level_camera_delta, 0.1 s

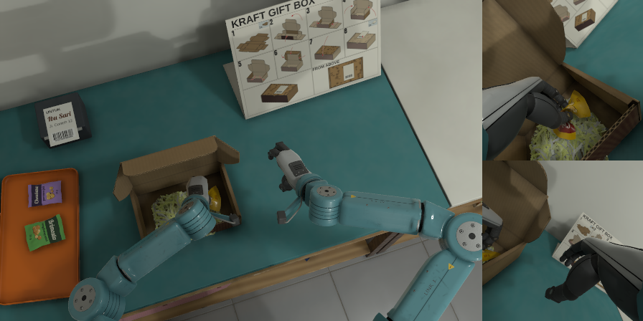R 92 1205 466, -21 95 23, -28 -28 92, 62, tips 15 9 125, 21 85 125, 4 85 125. L -98 1301 421, 1 100 0, 17 0 -99, 3, tips 18 -39 124, 21 -59 125, 4 -55 126. Base. Camera 1338, 0 93 38, 100 0 0

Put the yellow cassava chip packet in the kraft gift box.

R500500500500500500501t500500500i500500500m500500500 L500499500500500500544t497526500i500479500m500476499 B500500500
